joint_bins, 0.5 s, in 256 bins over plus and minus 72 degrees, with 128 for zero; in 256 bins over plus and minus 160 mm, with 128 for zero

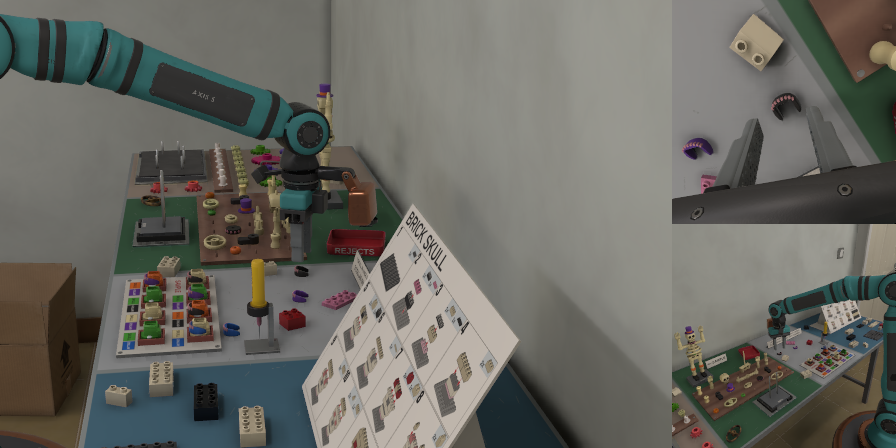R joints -19 5 108 0 67 37, 649 200 48, 0 -1 -100, 32 95 -1, 40. Base. Camera 591 -1406 641, 7 94 -32, 100 -7 0

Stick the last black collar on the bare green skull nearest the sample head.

128 128 128 128 128 111 94 128 128 128
